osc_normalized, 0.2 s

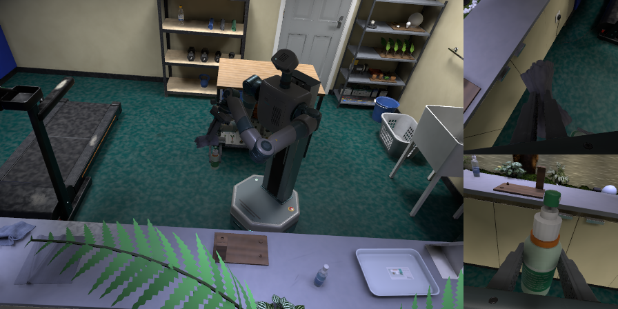R 458 -122 78, 57 73 -38, 79 -62 0, 52. L 582 -34 374, 51 -4 -86, -8 -100 -1, 11. Base. Camera 1384 1005 1388, -52 -55 -65, -77 64 7

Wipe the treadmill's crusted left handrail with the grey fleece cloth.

[0.000, 0.000, 0.000, 0.000, 0.000, 0.000, 0.33, 0.000, 0.000, 0.000, 0.000, 0.000, 0.000, 0.91, -0.024, -0.206, -0.201]
